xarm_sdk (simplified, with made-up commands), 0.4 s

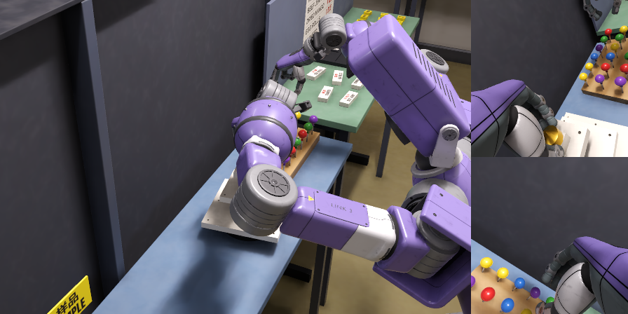R 559 -329 217, 0 0 -100, 100 0 0, 28, tips 15 25 124, 24 68 125, 6 68 125, -10 40 66. L 520 -5 213, 0 0 -100, -85 53 0, 27, tips 16 -25 124, 23 -66 125, 6 -69 125, -10 -41 57. Camera 50 1063 980, 36 -75 -55, -90 -44 2
right.set_servo_cartesian([559.4, -329.0, 217.4, 180.0, 0.0, 89.9])
right.set_gripper_position(249)
right.move_thumb(15.0, 25.3, 123.9)
right.move_index(23.7, 68.5, 125.1)
right.move_middle(6.5, 68.5, 124.9)
right.move_ring(-9.9, 40.3, 66.3)
left.set_servo_cartesian([519.9, -4.6, 212.6, 179.9, -0.1, -122.2])
left.set_gripper_position(239)
left.move_thumb(15.9, -25.4, 124.3)
left.move_index(23.4, -66.2, 124.7)
left.move_middle(6.3, -68.6, 125.0)
left.move_ring(-9.8, -41.4, 57.2)

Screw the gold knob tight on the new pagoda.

right.set_servo_cartesian([559.6, -329.1, 217.0, 180.0, 0.0, 89.9])
right.set_gripper_position(253)
right.move_thumb(15.2, 25.0, 124.0)
right.move_index(23.7, 68.7, 125.1)
right.move_middle(6.5, 68.7, 124.9)
right.move_ring(-9.9, 40.3, 66.6)
left.set_servo_cartesian([520.0, -5.1, 213.9, 179.8, -0.2, -74.5])
left.set_gripper_position(264)
left.move_thumb(14.9, -24.4, 124.3)
left.move_index(23.4, -69.3, 125.0)
left.move_middle(6.3, -69.6, 125.0)
left.move_ring(-9.8, -40.0, 65.3)
